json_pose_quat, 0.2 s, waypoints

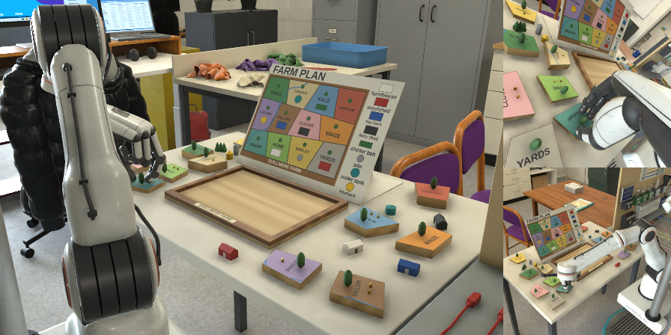R 342 467 837, 5 -6 -100, 74 -67 8, 23, tips 21 44 177, 34 89 178, 9 89 178, -14 57 94, -30 55 85. Base. Camera -162 -589 1284, 59 72 -35, 77 -64 -1
{"arm": {"position": [0.342, 0.467, 0.837], "rotation": [0.039, 0.914, 0.404, 0.009], "gripper": 0.023, "thumb": [0.021, 0.044, 0.177], "index": [0.034, 0.089, 0.178], "middle": [0.009, 0.089, 0.178], "ring": [-0.014, 0.057, 0.094], "little": [-0.030, 0.055, 0.085]}, "base": [0.000, 0.000, 0.000]}

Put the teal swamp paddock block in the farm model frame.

{"arm": {"gripper": 0.014, "thumb": [0.021, 0.049, 0.177], "index": [0.034, 0.083, 0.178], "middle": [0.009, 0.084, 0.178]}}
